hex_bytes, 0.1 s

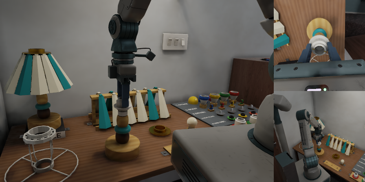R -40 191 579, 0 100 0, 34 0 -94, 40. Base. Camera 1157, 1 26 96, 100 -2 0

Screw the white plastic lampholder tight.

8048008017FD805AACA83800800800
